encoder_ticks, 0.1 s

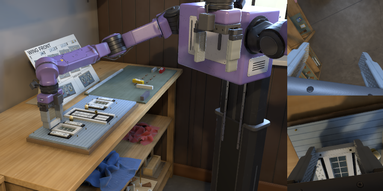R joints 64 32 117 55 32 105 41, 634 -296 57, 0 0 -100, -82 -57 0, 69. L joints 164 62 41 114 -14 -121 81, 401 301 395, 0 0 -100, 0 100 0, 94. Torso joints 825. Base. Camera 947 816 600, -51 -77 -37, -83 55 -1
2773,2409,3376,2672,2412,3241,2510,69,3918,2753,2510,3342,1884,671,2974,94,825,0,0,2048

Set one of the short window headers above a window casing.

2772,2411,3376,2674,2413,3240,2511,59,3918,2753,2510,3342,1884,671,2974,94,825,0,0,2048
